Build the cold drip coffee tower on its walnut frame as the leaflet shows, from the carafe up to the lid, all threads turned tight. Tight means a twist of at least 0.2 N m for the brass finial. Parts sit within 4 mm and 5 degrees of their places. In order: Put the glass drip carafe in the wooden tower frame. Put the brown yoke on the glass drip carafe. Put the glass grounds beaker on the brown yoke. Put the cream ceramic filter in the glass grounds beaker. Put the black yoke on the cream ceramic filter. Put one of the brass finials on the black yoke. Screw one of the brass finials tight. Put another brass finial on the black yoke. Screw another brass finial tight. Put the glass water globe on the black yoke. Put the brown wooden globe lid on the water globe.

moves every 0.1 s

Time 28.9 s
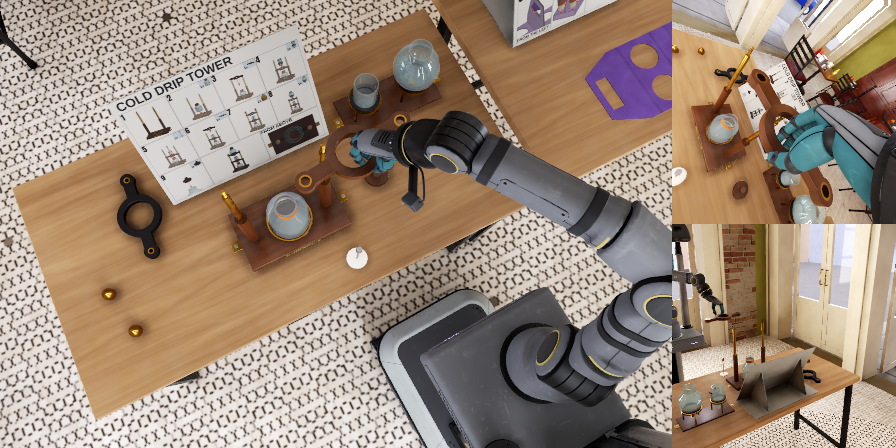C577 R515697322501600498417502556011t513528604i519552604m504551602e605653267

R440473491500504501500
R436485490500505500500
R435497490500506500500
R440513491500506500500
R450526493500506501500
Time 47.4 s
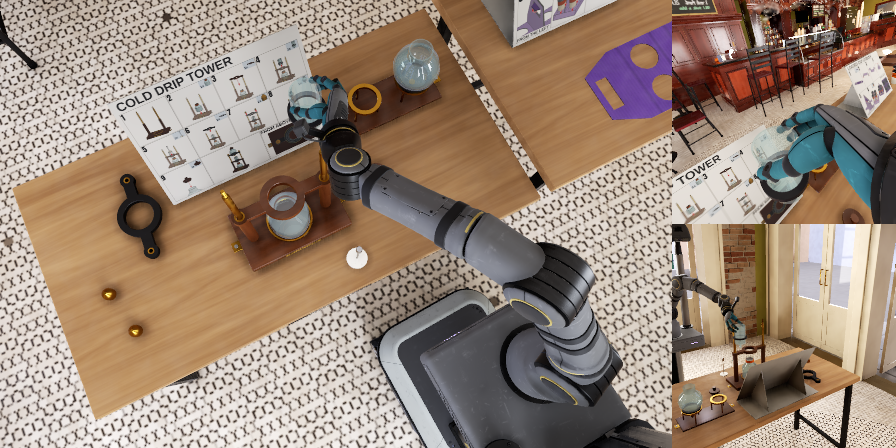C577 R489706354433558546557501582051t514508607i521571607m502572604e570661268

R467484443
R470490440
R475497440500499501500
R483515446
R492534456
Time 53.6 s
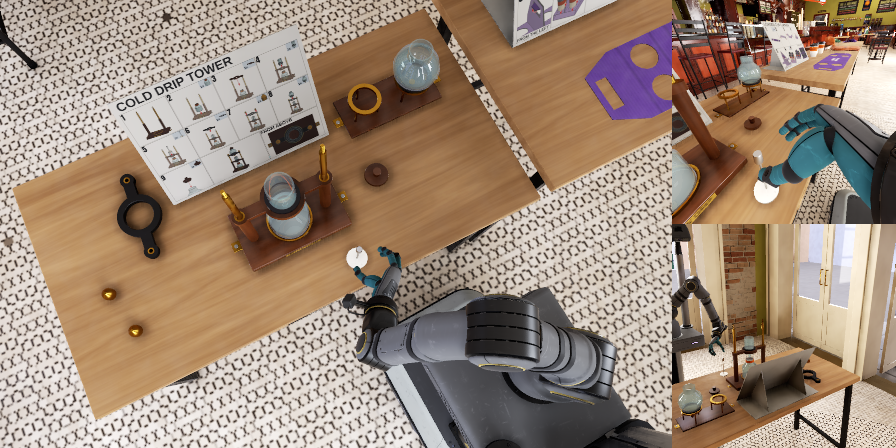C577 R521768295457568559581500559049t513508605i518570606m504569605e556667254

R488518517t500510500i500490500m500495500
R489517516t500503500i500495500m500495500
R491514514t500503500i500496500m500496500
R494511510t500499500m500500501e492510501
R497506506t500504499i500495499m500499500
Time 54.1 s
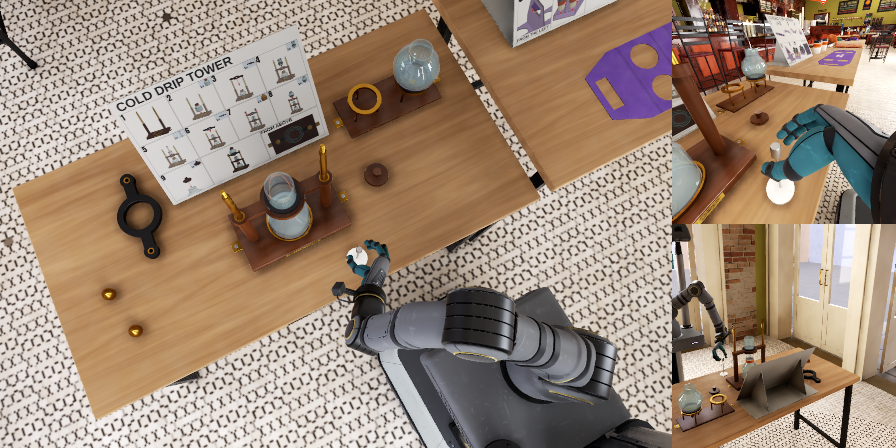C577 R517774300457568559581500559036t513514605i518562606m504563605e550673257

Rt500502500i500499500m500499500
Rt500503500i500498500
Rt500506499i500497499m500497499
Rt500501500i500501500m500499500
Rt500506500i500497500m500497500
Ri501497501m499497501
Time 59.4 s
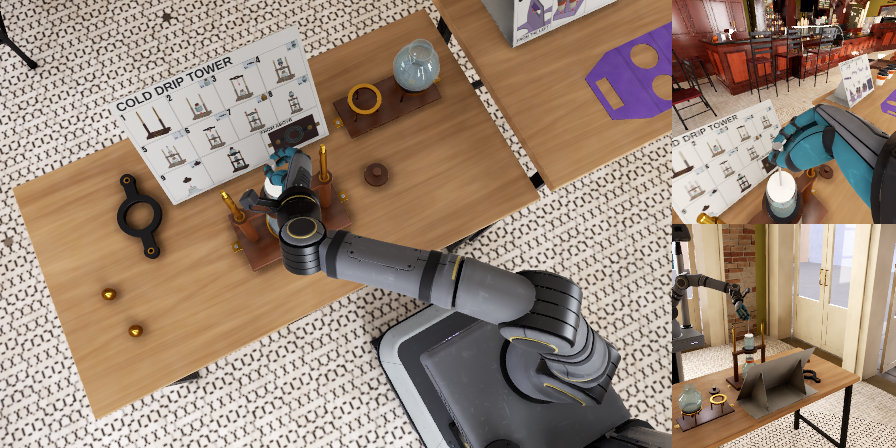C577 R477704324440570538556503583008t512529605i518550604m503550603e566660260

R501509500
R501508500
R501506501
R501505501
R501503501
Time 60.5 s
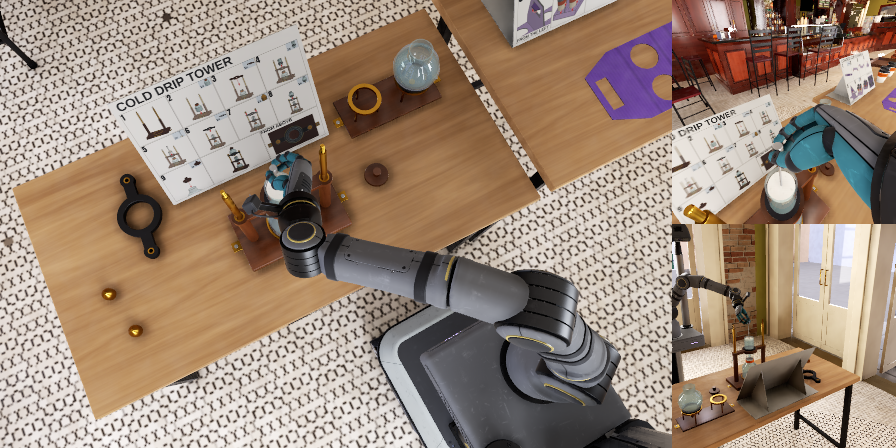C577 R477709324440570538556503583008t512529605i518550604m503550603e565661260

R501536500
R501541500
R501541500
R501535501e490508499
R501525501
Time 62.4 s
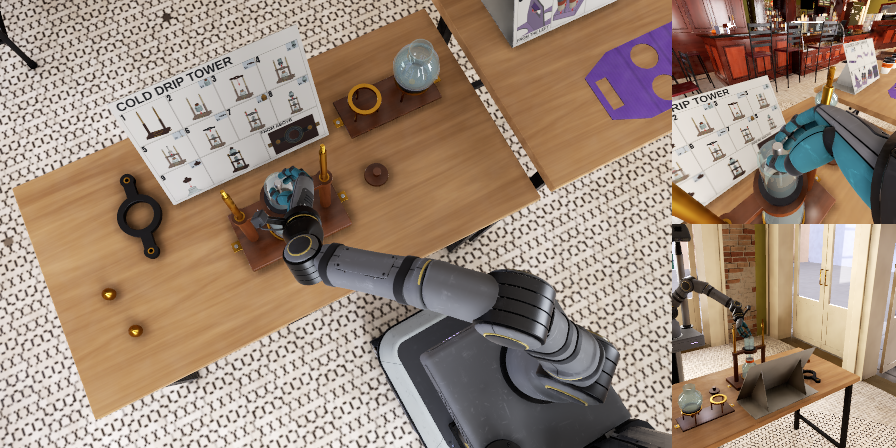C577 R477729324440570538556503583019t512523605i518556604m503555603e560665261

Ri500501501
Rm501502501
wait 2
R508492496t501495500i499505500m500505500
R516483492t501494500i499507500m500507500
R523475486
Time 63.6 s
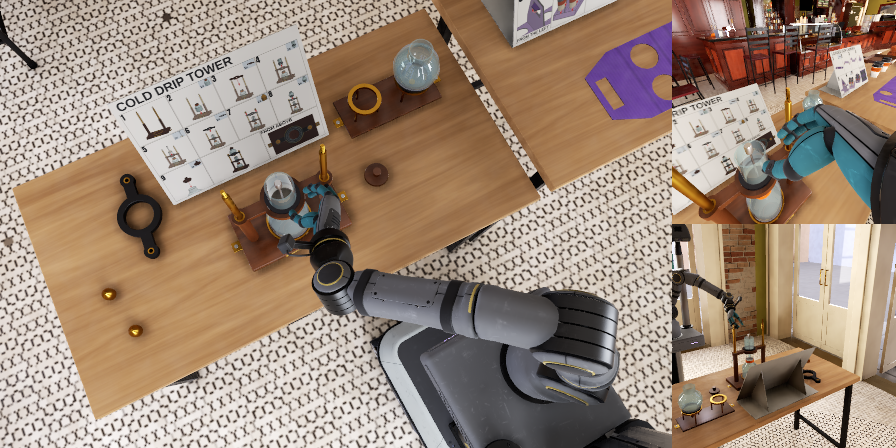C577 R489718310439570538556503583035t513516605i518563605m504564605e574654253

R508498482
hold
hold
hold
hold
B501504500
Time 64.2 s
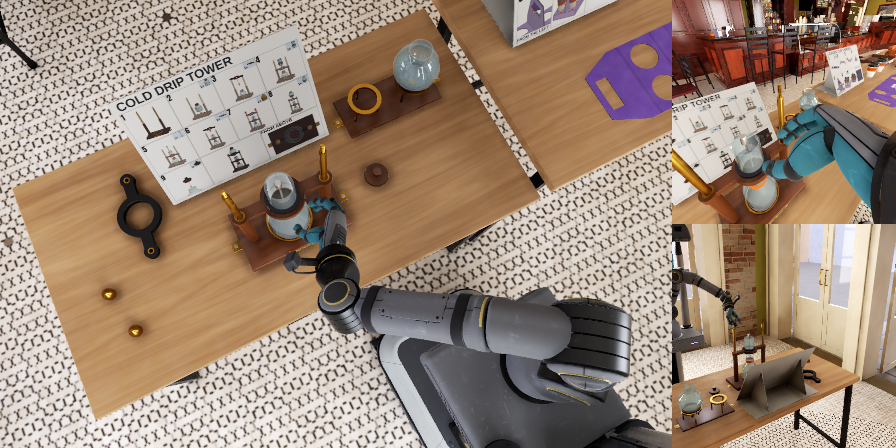C577 R491717305440570538556503583035t513516605i518563605m504564605e576653251

B502510500
R499500500 B504518500
B506526500
B508534500
B510541500
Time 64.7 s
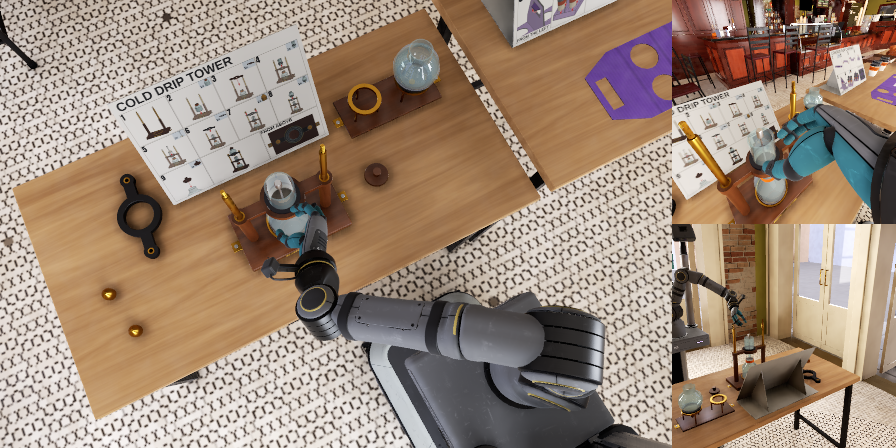C577 R481717302439570538556503583035t513516605i518563605m504564605e566653248

B511547500
B512553500
B514558499
B515563499
B516567500
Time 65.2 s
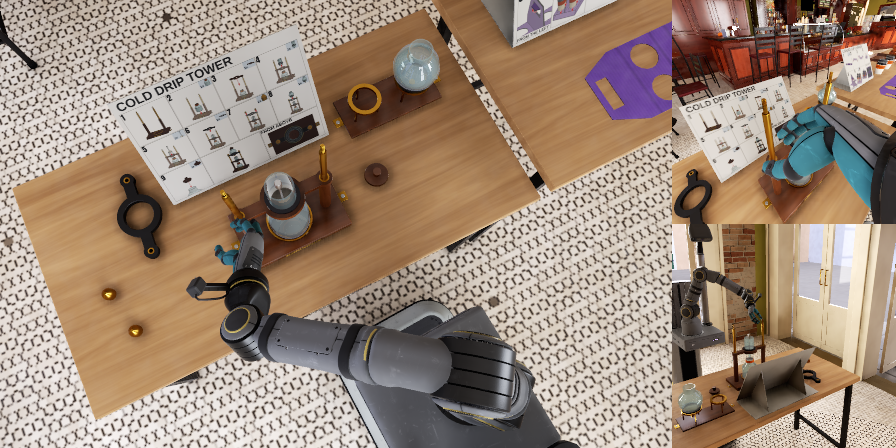C577 R453717295440570538556503583035t513516605i518563605m504564605e538653241

B516570500
B517572500
B517573499
B517574499
B517574500
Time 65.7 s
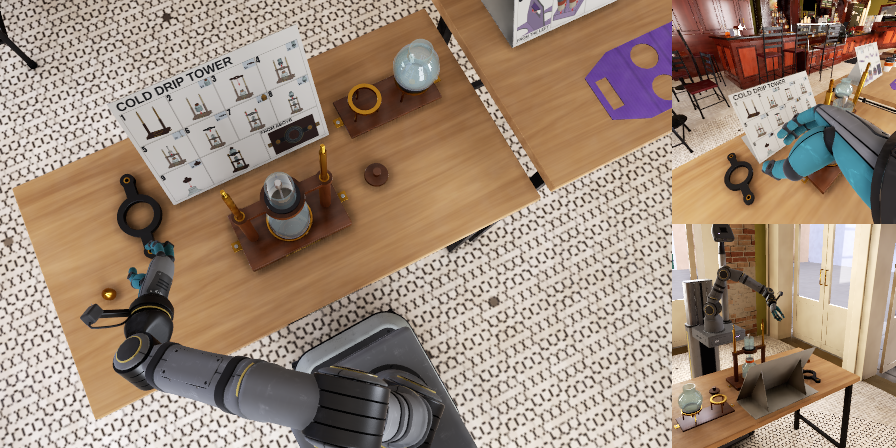C577 R417717285440570538556503583035t513516605i518563605m504564605e502653231

B517573500
B517571500
B516568500
B515564500
B514560499
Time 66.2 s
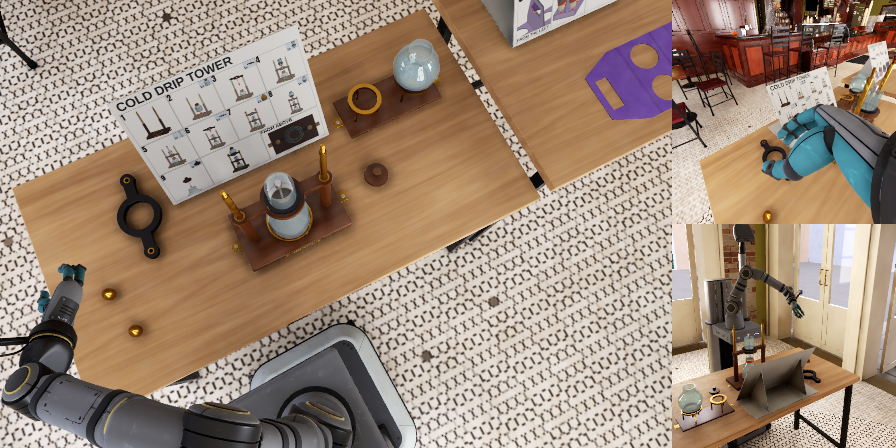C577 R381718276440570538556503583035t513516605i518563605m504564605e466653221

B513555499
B512549500
B510543500
B508536500
B507529500
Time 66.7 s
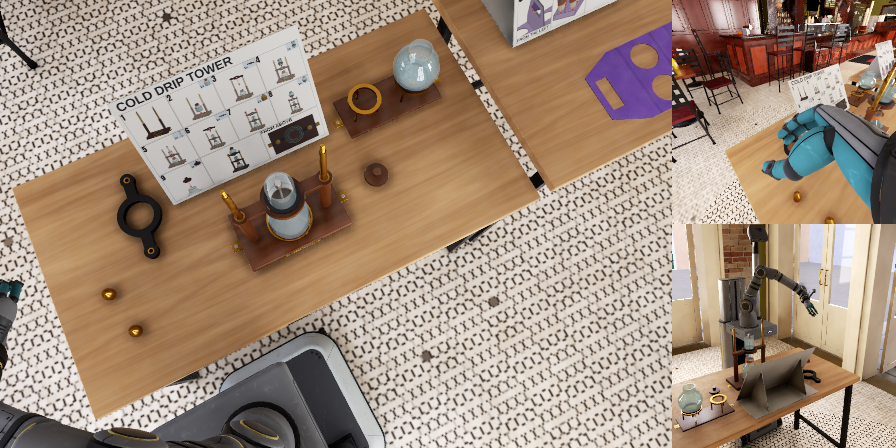C577 R359717270440570538556503583035t513516605i518563605m504564605e442653215

B505521500
B503514500
hold
hold
hold
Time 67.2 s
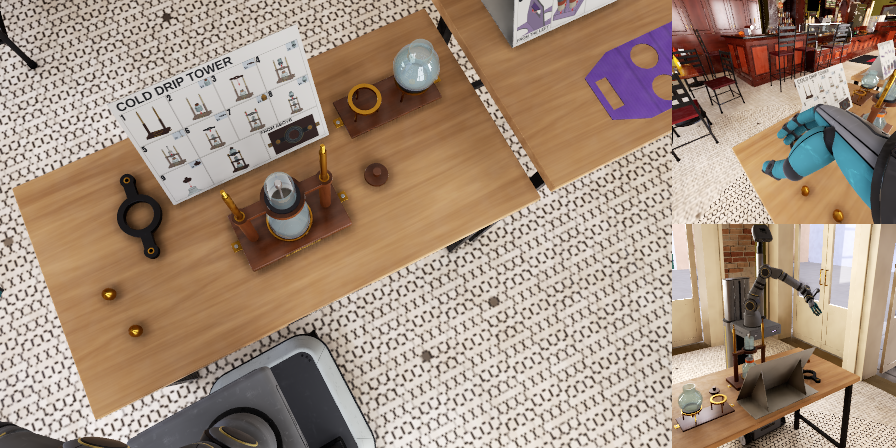C577 R351717268440570538556503583035t513516605i518563605m504564605e436653213

hold
hold
hold
hold
R510501507502494502500
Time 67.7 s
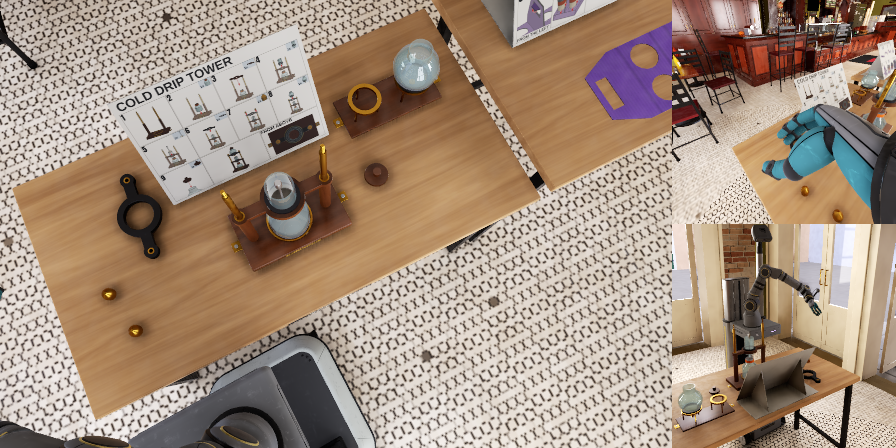C577 R351717268440570538556503583035t513516605i518563605m504564605e436653213

R520503512503487503500
R530505517504481504500
R534506519504479503500
R536508522504479501500
R537509525504479499500
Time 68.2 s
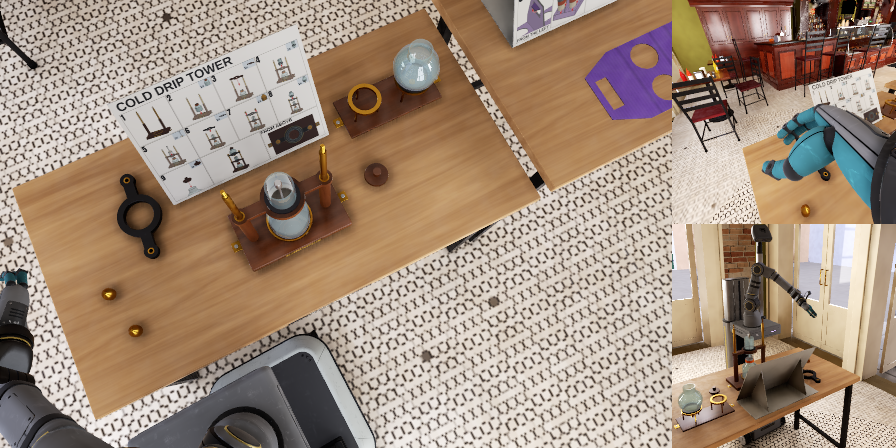C577 R362719274429565526534500594035t513516605i518563605m504564605e449649210

R535510527503481497500
R532511527502483496500
R529513529501485494500
R525519533501487491500
R523526538501488488500
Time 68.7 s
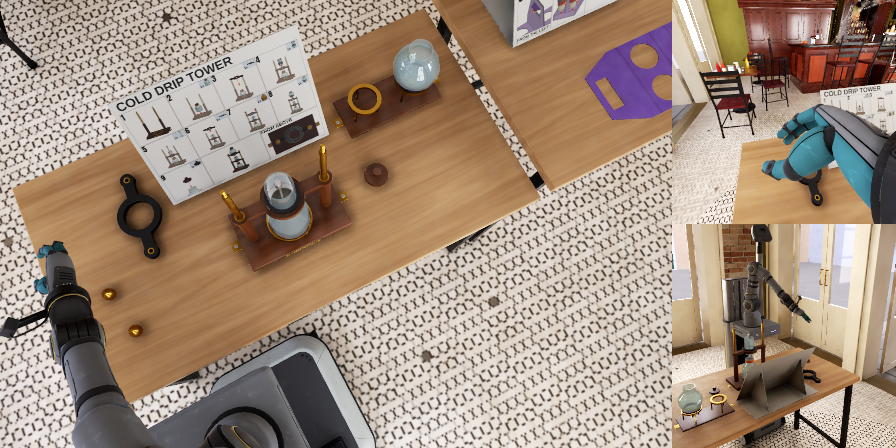C577 R375725285429569510509495599035t513516605i518563605m504564605e454649211

R516534542500491486500
R509541544500494483500
R502546542499499481500
R497549538498502480500
R494549532498506480500
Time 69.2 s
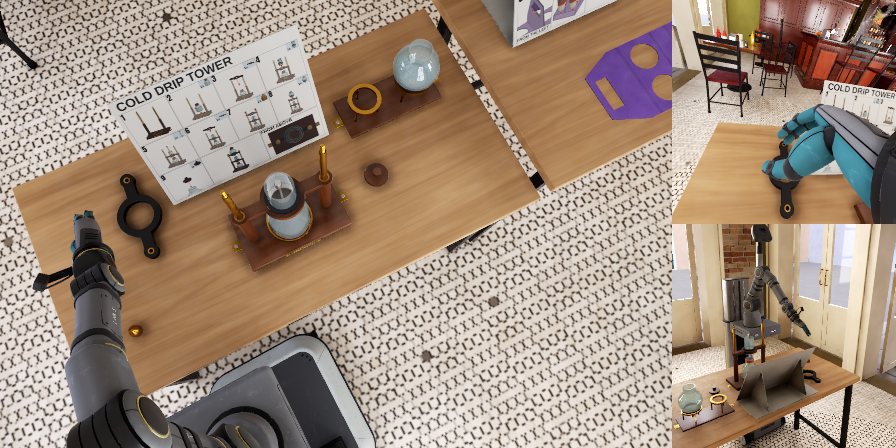C577 R380741301445584504500496600035t513516605i518563605m504564605e440655225

R492547527498509481500
R491542523498512481500
R490538519498514483500
R490536516498515484500
R490535513498515485500
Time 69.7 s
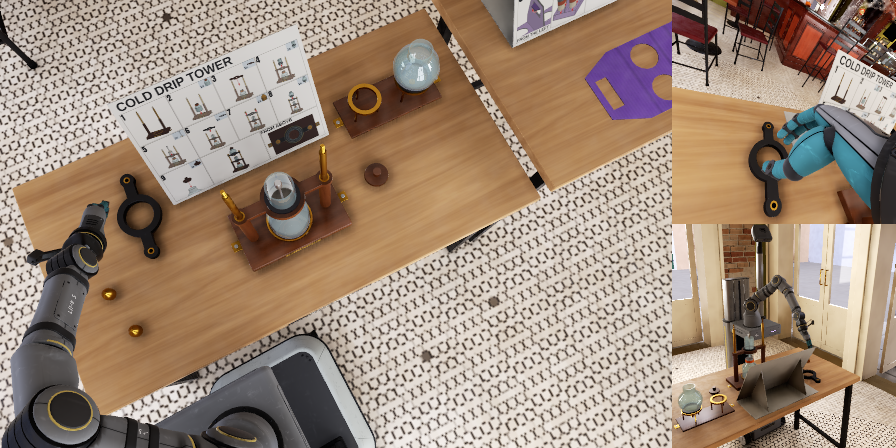C577 R379761312471596504516500599035t513516605i518563605m504564605e412674224

R491534511497516486500e463557496
R492533509496517487500e473556502
R494532507496518488500e481554509
R496532506496519489500e490550514
R497530504497516492500e494545518
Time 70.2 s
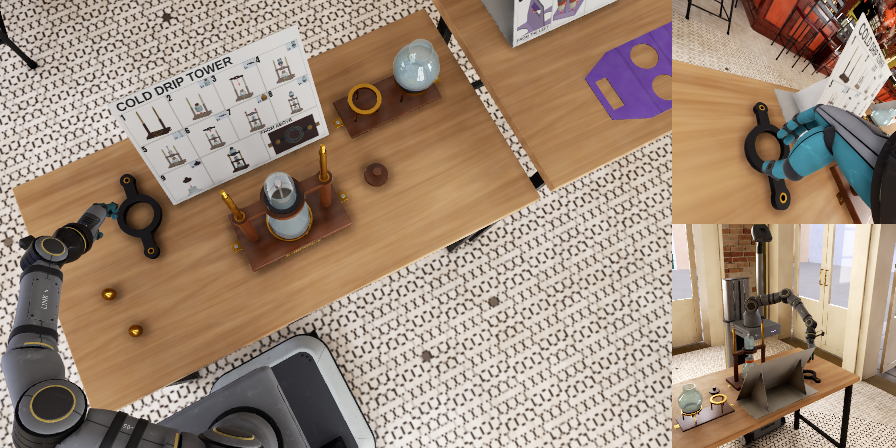C577 R376776316492600503540501592035t513516605i518563605m504564605e400698226

R499528503497512494500
R500520501498507497500
hold
hold
R500500500500500500500
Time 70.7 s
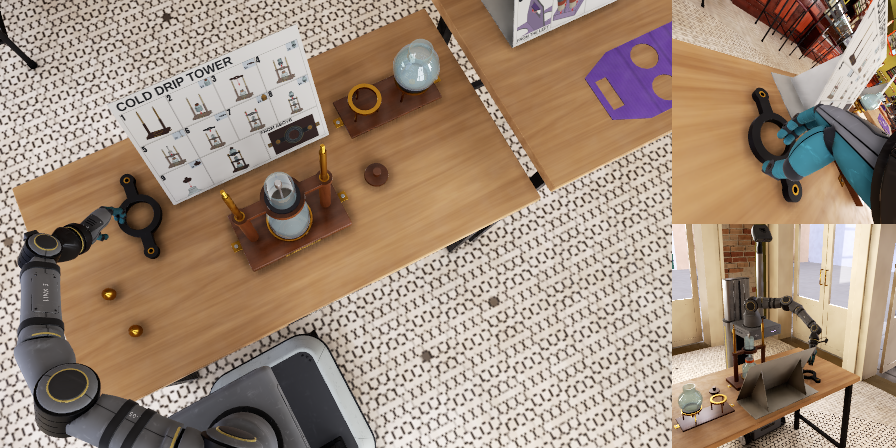C577 R375785317500600500553500585035t513516605i518563605m504564605e400708231

hold
hold
R506509504
R510518507
R511528508
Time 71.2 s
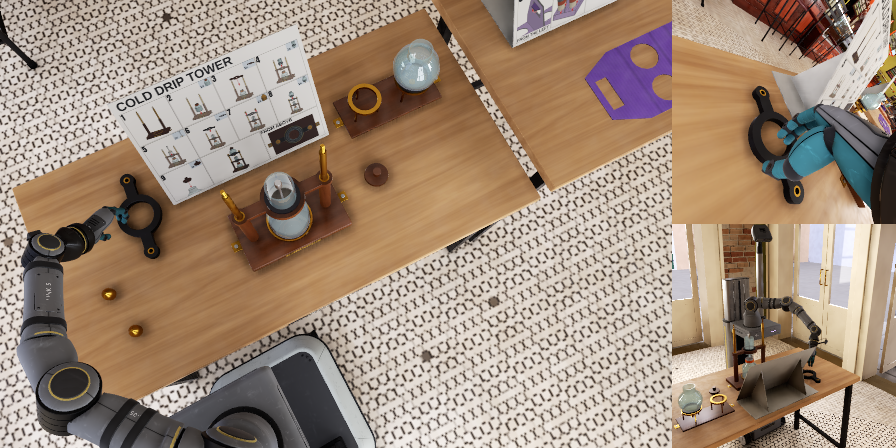C577 R377788318500600500553500585035t513516605i518563605m504564605e400709232

R507529506
R503527503
R502521501500501500500
R501513500
hold
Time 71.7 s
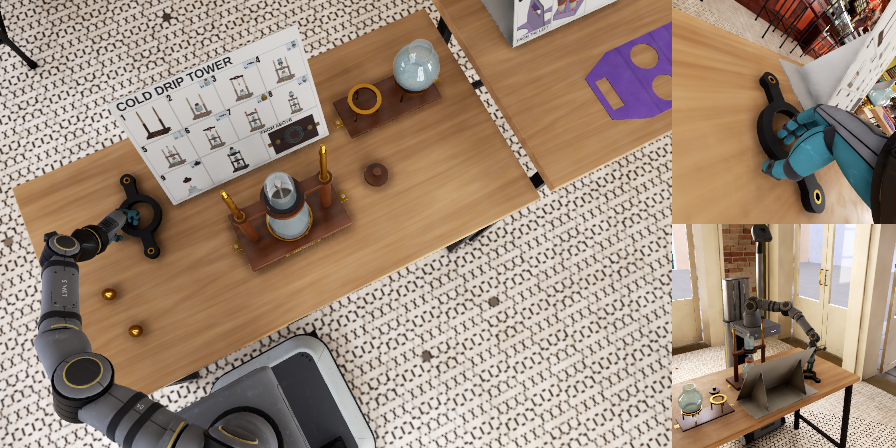C577 R378798319500600500553500585035t513516605i518563605m504564605e402717235

hold
hold
Rt501507500i500494500m500494500
Rt500509500i501496501m499496501
Rt501515498i501491498m500491497
Rt501515497i501491498m500491497
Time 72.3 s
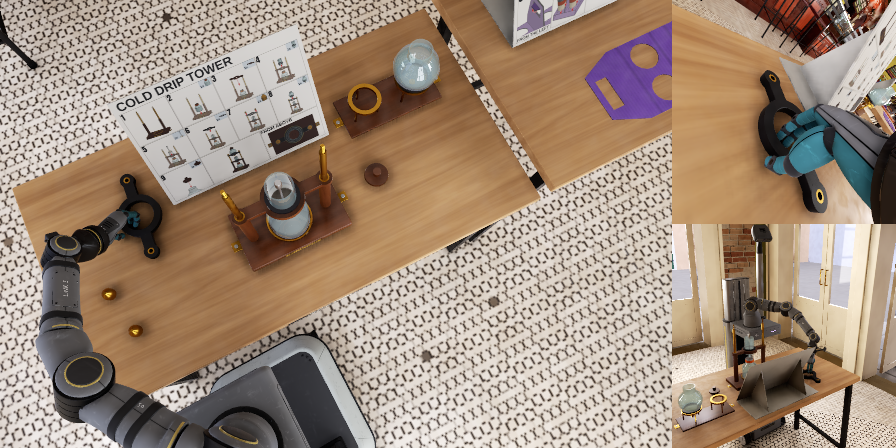C577 R378799319500600500554500584022t513524605i518559606m503559605e402717235

Rt502515497i500491498m500491497
Rt502514496i500491497m500492496
Rt501515495m500492496
Rt501515495m500492496
Rm500492496
hold
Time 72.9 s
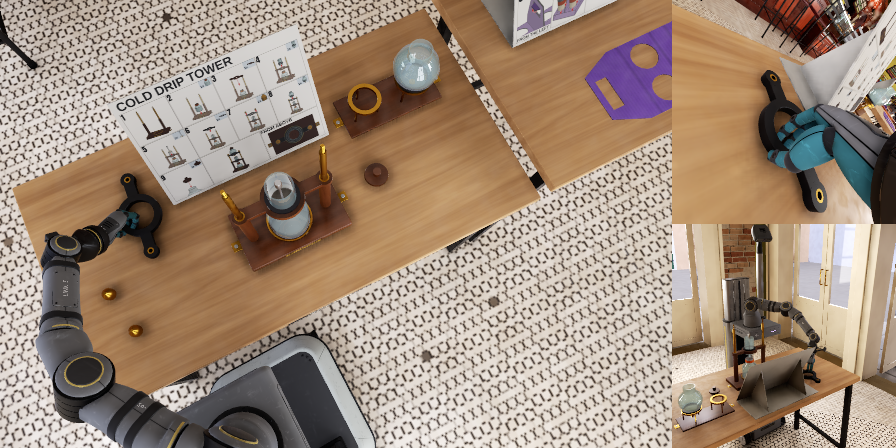C577 R378799319500600500554500584010t514530604i519554604m503552602e402717235

Rm501492496
Rt500516494
hold
R501498500
R501491500
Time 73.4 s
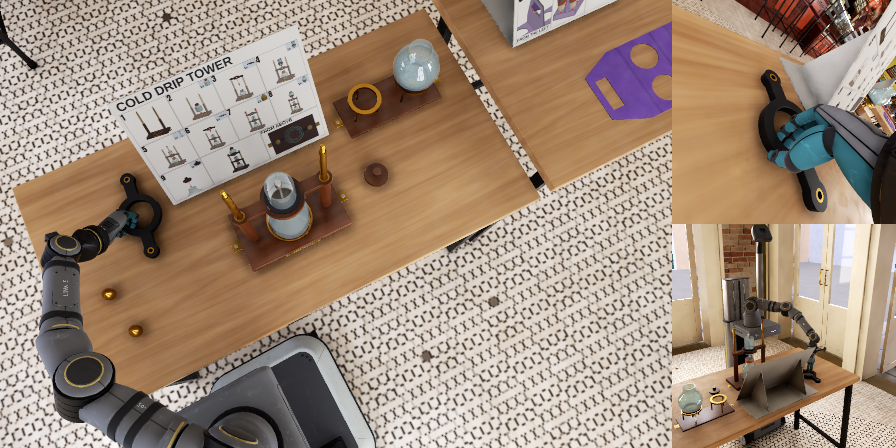C577 R378799319500600500554500584010t514530604i519554604m504552602e402717235

R500484500
R500479501
R501480500
R501486500
R501492500
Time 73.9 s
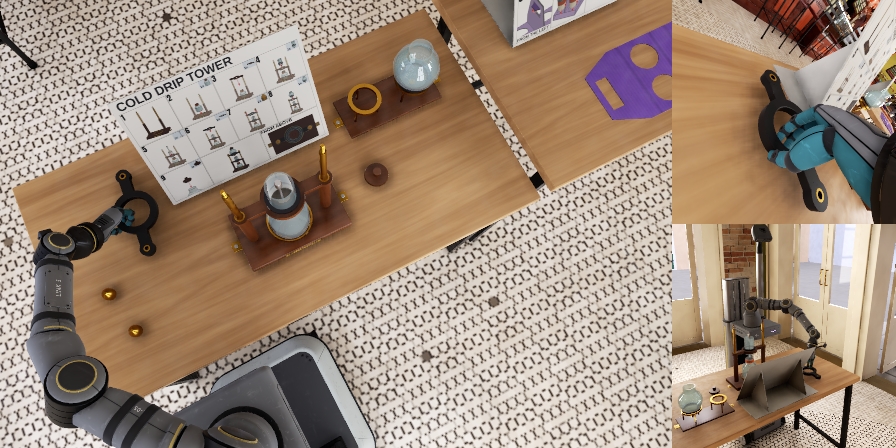C577 R378792319500600500554500584010t514530604i519554604m504552602e401712233

hold
hold
hold
R500487498500496500500
R499474496500492500500
R500456492500486500500
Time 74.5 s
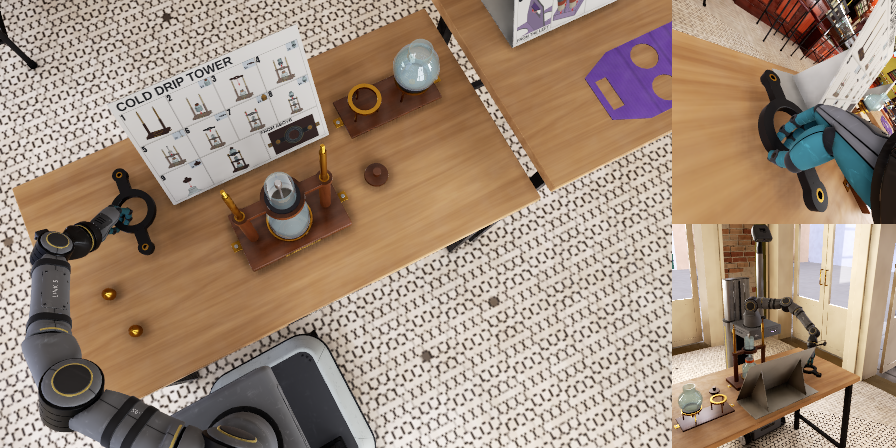C577 R378789319500600500552500586010t514530604i519554604m504552602e401708232

R503445490500482500500
R511438492500479500500
R519437496499479500500
R528439501499479500500
R533440504499479500500
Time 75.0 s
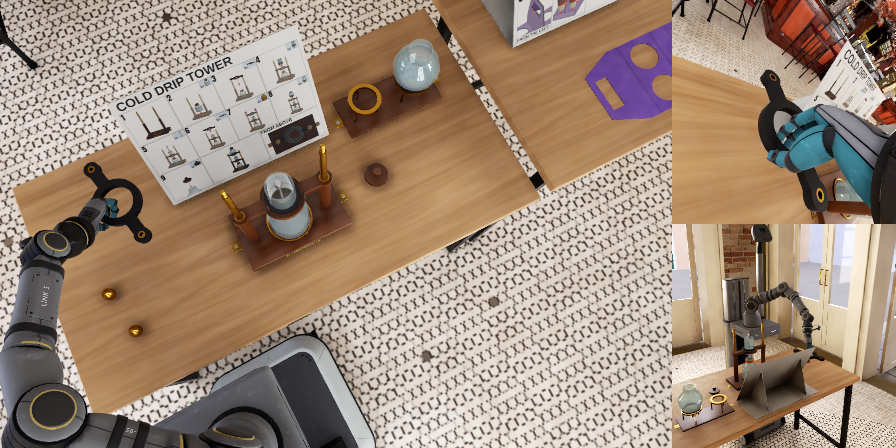C577 R383763316499600500523501597010t514530604i519554604m504552602e406682224

R537442506500479500500
R539444507500479500500
R542446507500480499500
R544448508499480499500
R547450507499480499500
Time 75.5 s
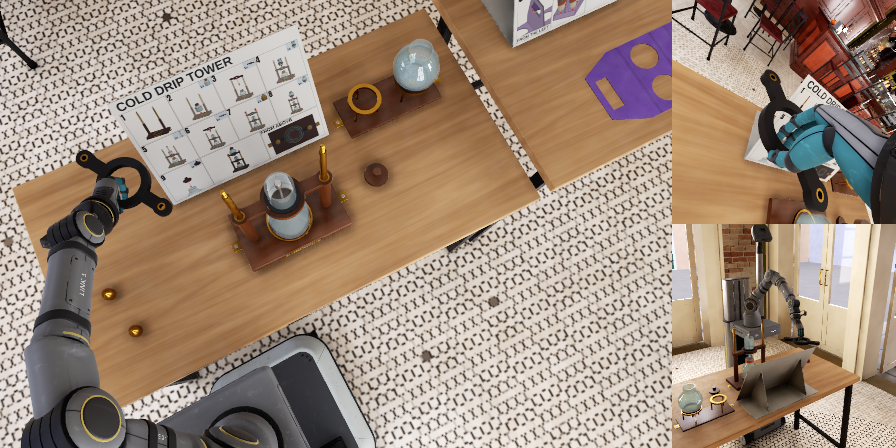C577 R398741318500600499495501600010t514530604i519554604m504552602e429660225

R548451508499480500500
R550452507500480500500
R551454507500481500500
R552456506500481500500
R553458505499481500500
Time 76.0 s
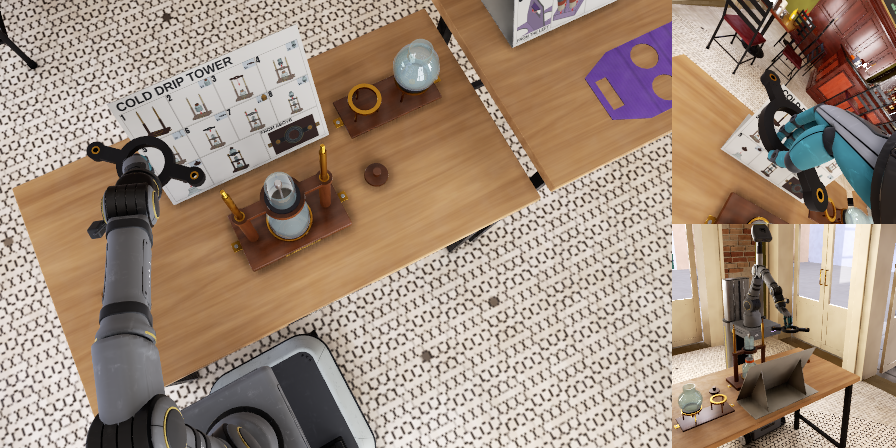C577 R422718321500600499463501593010t514530604i519554604m504552602e449652224

R555460504499480500500
R557462503499480500500
R558464502500481500500
R559467500500481500500
R560470498500481500500
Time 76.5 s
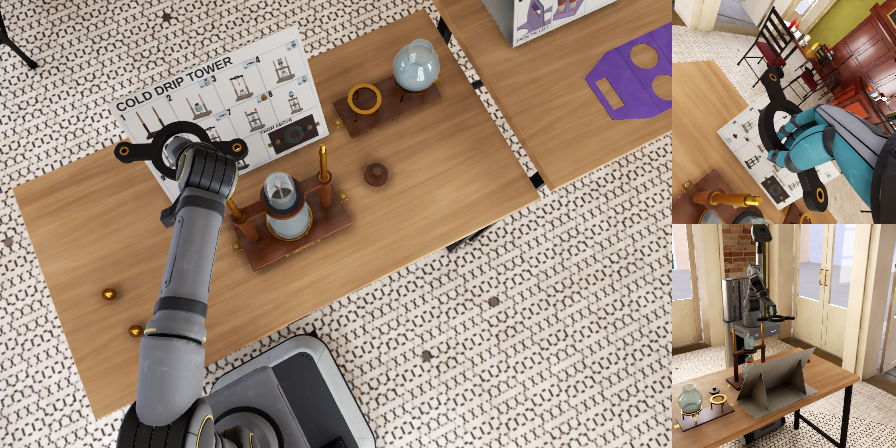C577 R446702321500600499438501579010t514530604i519554604m504552602e456652226

R562474497499481500500
R564479495499481500500
R564487494499482500500
R560502492499482500500
R552517491499483500500e517515525
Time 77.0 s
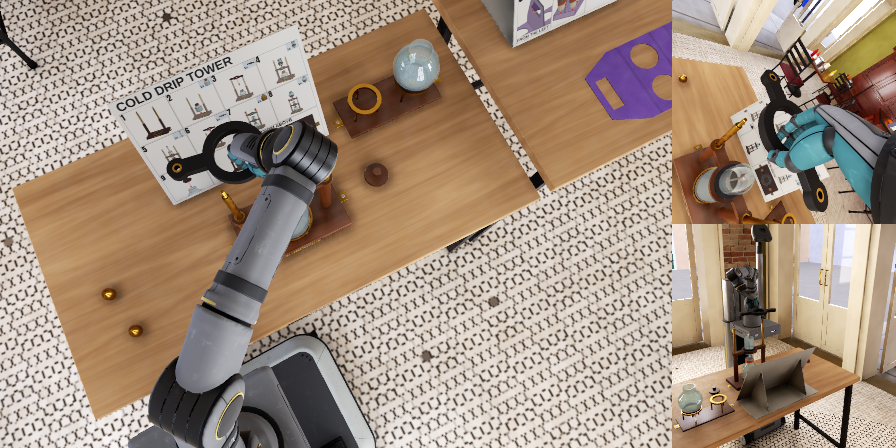C577 R473694318501600498419502558010t514530604i519554604m504552602e464656236

R535527493499487500500
R518529496500492500500
R505520499
hold
R499502500
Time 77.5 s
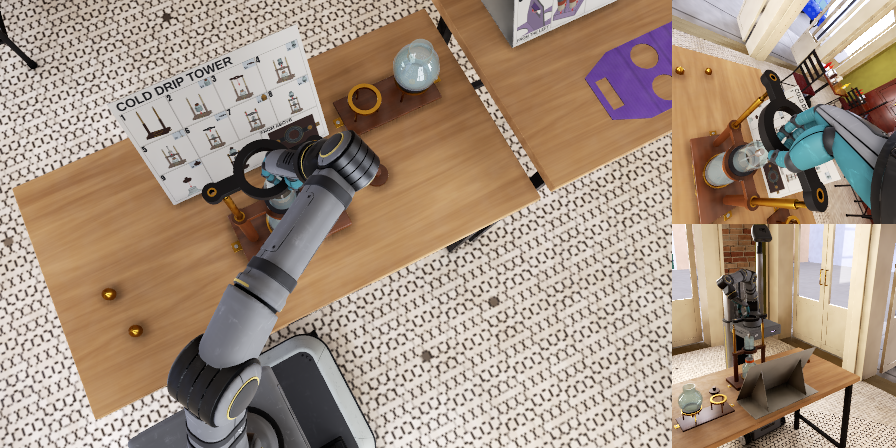C577 R482704316501600498412501548010t514530604i519554604m504552602e467659240

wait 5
R499500500
hold
hold
hold
R501500504
R502500507
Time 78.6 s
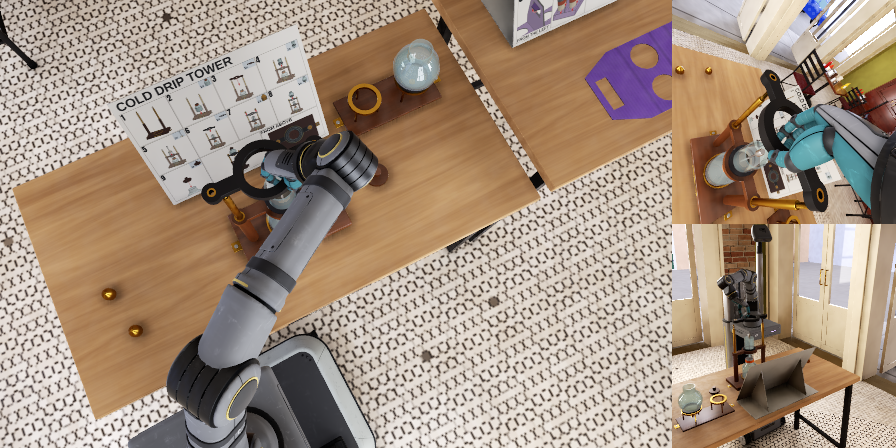C577 R482704317501600498412502548010t514530604i519554604m504552602e466659240

R503501509500501500500
R503502508
R502502505
hold
R500500501
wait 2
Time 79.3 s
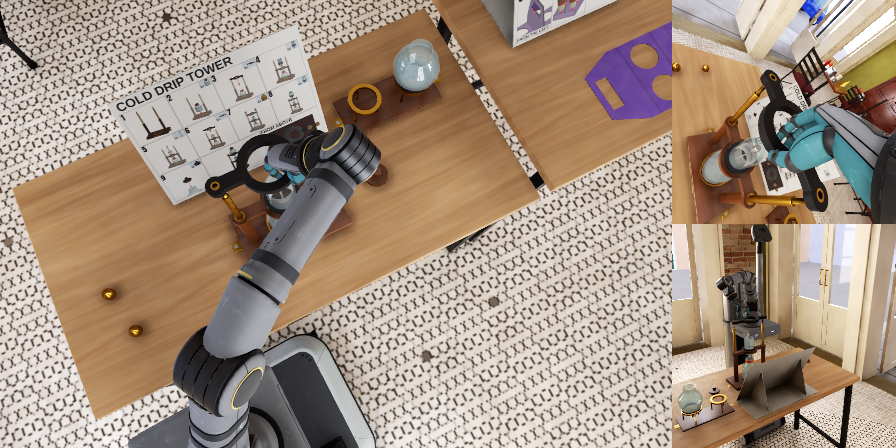C577 R483705319501600498413502549010t514530604i519554604m504552602e467661243

R502500500
R503500499
R504500499500499500500
R504500499
R504501499
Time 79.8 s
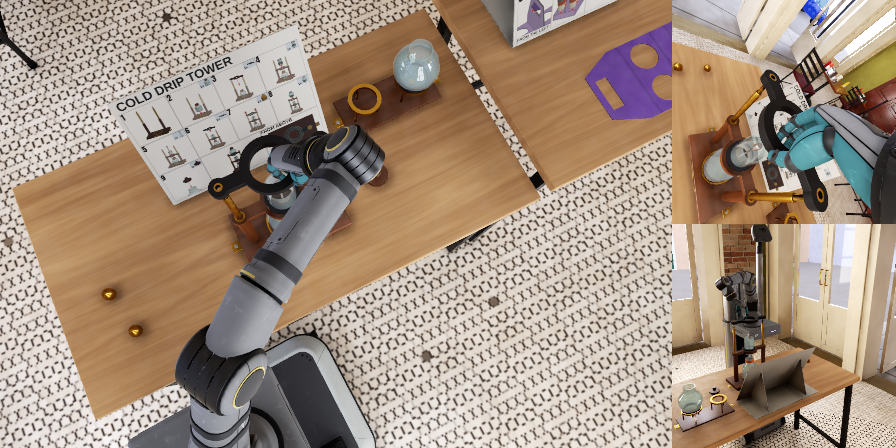C577 R484705319501600498412502548010t514530604i519554604m504552602e468661243

R503503499
R502504499
R501505500
R500505500
R500505500
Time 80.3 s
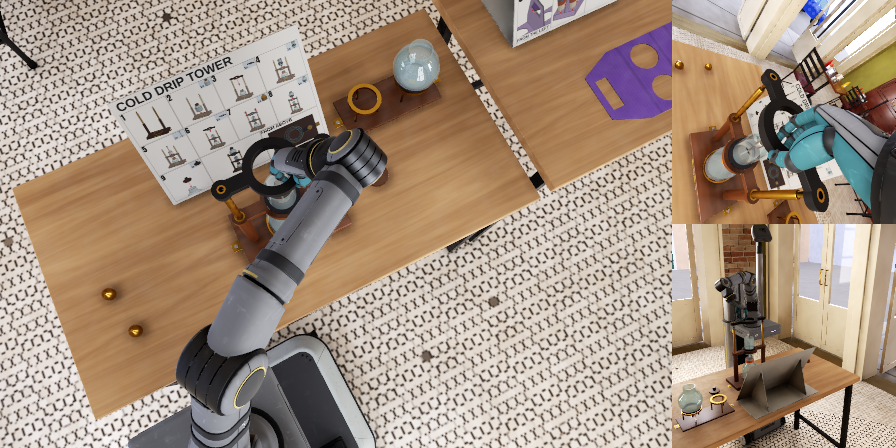C577 R485707318501600498412502548010t514530604i519554604m504552602e468661243

R500504500
hold
hold
hold
R499501501499500499500
R498504501499500498500
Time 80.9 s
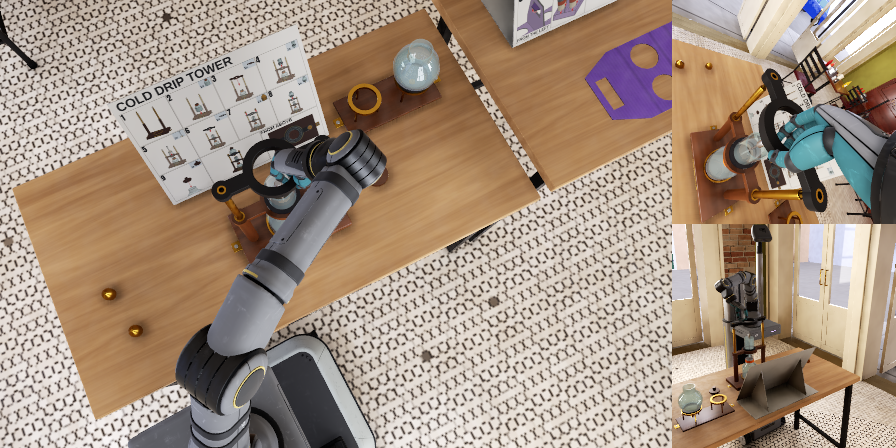C577 R485708318501600498412502548010t514530604i519554604m504552602e468661243

R498507500
R499510500
R500510500
R500509500
hold
